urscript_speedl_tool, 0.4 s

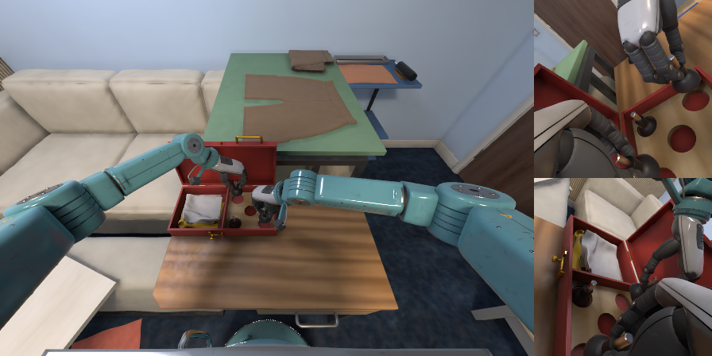R -8 547 321, 0 100 0, -77 0 64, 13, tips 15 30 124, 21 59 125, 4 55 125. L -110 545 425, 0 100 0, -95 0 -31, 12, tips 16 -33 125, 21 -62 125, 4 -59 126. Base. Head 0 50. Camera 1351, 0 77 64, 100 0 0

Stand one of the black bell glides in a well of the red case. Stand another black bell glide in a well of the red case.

speedl(in_tool([0.000, 0.007, 0.057, 0.00, 0.00, 0.00]), a=5) # right
rq_move(255) # right
set_thumb([0.000, 0.000, 0.000]) # right
set_index([0.000, 0.000, 0.000]) # right
set_middle([0.000, 0.000, 0.000]) # right
speedl(in_tool([-0.005, 0.005, 0.063, 0.00, 0.00, 0.00]), a=5) # left
rq_move(254) # left
set_thumb([0.000, 0.000, 0.000]) # left
set_index([0.000, 0.000, 0.000]) # left
set_middle([0.000, 0.000, 0.000]) # left
set_base([0.000, 0.000, 0.000])
set_head([0.00, 0.00])
